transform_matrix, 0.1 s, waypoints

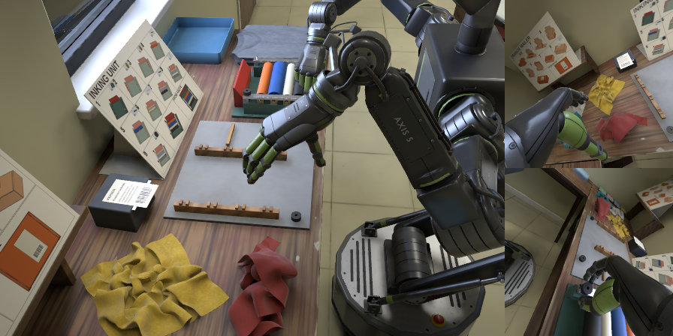R 373 -141 93, 1 -1 -100, 22 98 0, 32, tips 15 23 124, 24 70 125, 7 70 125, -10 40 66, -22 39 59. L 400 447 330, 1 0 -100, -97 -25 -1, 96, tips 15 12 123, 21 -106 124, 4 -106 125, -13 -107 122, -28 -104 102. Base. Camera 347 999 829, 14 -72 -67, -99 -15 -5
right matrix: -0.975 0.222 0.013 0.373 0.222 0.975 -0.008 -0.141 -0.015 -0.004 -1.000 0.093; gripper: 0.032; thumb: 0.015 0.023 0.124; index: 0.024 0.070 0.125; middle: 0.007 0.070 0.125; ring: -0.010 0.040 0.066; little: -0.022 0.039 0.059
left matrix: 0.251 -0.968 0.007 0.400 -0.968 -0.251 0.004 0.447 -0.002 -0.008 -1.000 0.330; gripper: 0.096; thumb: 0.015 0.012 0.123; index: 0.021 -0.106 0.124; middle: 0.004 -0.106 0.125; ring: -0.013 -0.107 0.122; little: -0.028 -0.104 0.102
base: 0.000 0.000 0.000

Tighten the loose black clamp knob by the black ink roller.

right matrix: -0.921 -0.389 0.013 0.373 -0.389 0.921 0.000 -0.142 -0.012 -0.005 -1.000 0.092; index: 0.024 0.069 0.125; little: -0.021 0.040 0.059
left matrix: 0.243 -0.970 0.010 0.400 -0.970 -0.243 0.001 0.447 0.002 -0.010 -1.000 0.329
base: 0.000 0.000 -0.001
